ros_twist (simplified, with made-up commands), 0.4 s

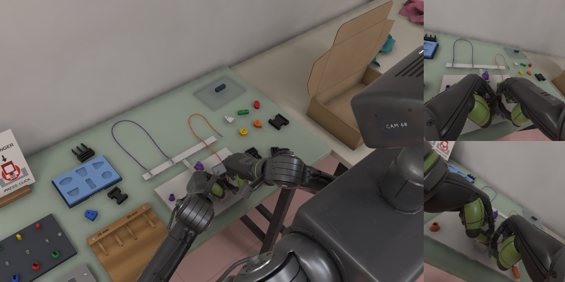R 377 -24 31, 16 11 -98, 99 0 16, 0, tips 18 38 106, 19 51 107, 6 45 62, -10 43 56, -22 41 51. L 375 -6 51, -10 -79 -60, -99 0 16, 0, tips 17 -42 105, 19 -51 108, 6 -45 63, -10 -43 56, -22 -42 50. Base. Camera -49 461 901, 48 -47 -74, -63 -77 8

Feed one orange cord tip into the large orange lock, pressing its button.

right_twist: {linear: {x: 0.000, y: 0.009, z: 0.000}, angular: {x: 0.00, y: 0.00, z: 0.00}}
right_gripper: {position: 0.000}
right_thumb: {thumb_x: 0.000, thumb_y: 0.000, thumb_z: 0.000}
right_index: {index_x: 0.000, index_y: 0.000, index_z: 0.000}
right_middle: {middle_x: 0.000, middle_y: 0.000, middle_z: 0.000}
right_ring: {ring_x: 0.000, ring_y: 0.000, ring_z: 0.000}
right_little: {little_x: 0.000, little_y: 0.000, little_z: 0.000}
left_twist: {linear: {x: 0.000, y: 0.000, z: 0.000}, angular: {x: 0.00, y: 0.00, z: 0.00}}
left_gripper: {position: 0.000}
left_thumb: {thumb_x: 0.000, thumb_y: 0.000, thumb_z: 0.000}
left_index: {index_x: 0.000, index_y: 0.000, index_z: 0.000}
left_middle: {middle_x: 0.000, middle_y: 0.000, middle_z: 0.000}
left_ring: {ring_x: 0.000, ring_y: 0.000, ring_z: 0.000}
left_little: {little_x: 0.000, little_y: 0.000, little_z: 0.000}
cmd_vel: {linear: {x: 0.000, y: 0.000}, angular: {z: 0.000}}
